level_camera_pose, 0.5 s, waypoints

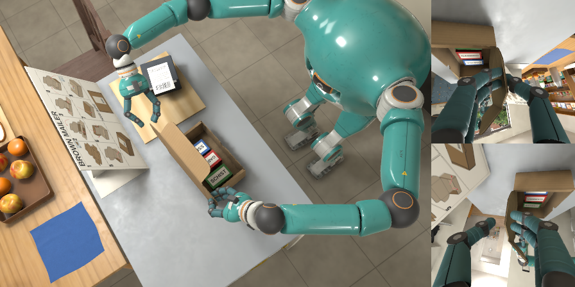R -302 1049 491, 24 68 -70, 85 20 48, 25, tips 0 -22 145, 12 20 147, -12 20 147. L -94 1072 239, -64 68 36, -63 -19 -75, 0, tips 0 7 145, 12 -8 146, -12 -8 146. Base. Camera 2018, -8 93 36, 100 8 0
R424762373524568430585520548025t500500500i500500500m500500500 L477768310436568536437481425000t500500500i500500500m500500500 B500500500

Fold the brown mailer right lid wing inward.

R429769368522567429585522548021t500501501i500498500m500498500 Lt500486492i500513495m500510495
